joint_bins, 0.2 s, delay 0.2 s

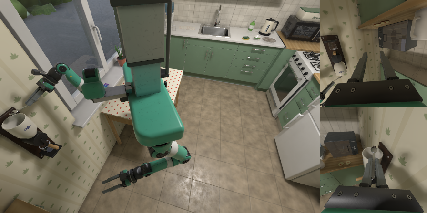R joints 15 75 80 -133 96 -19, 597 -181 630, 75 55 -38, 59 -81 0, 8. L joints 6 -38 136 5 -14 -5, 318 228 285, 99 8 -10, -8 100 0, 38. Torso joints 324. Base. Camera 72 498 1174, -18 -64 -75, -96 27 0

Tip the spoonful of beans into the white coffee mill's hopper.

124 127 124 124 123 125 0 128 128 128 128 128 128 120 128 128 128 128
